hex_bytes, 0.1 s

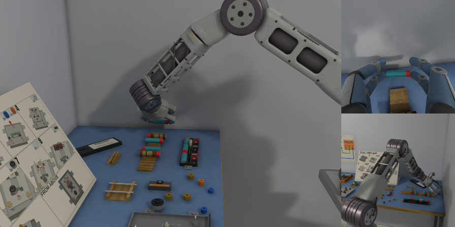R -39 429 1246, 16 55 82, 98 1 -20, 50, tips 18 -34 146, 18 32 146, -18 37 146, -18 -37 146. Base. Camera 492, 0 32 95, 100 0 0

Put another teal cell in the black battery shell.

7E78547C875F77D87A949800800800800800800800800800800800800800800800
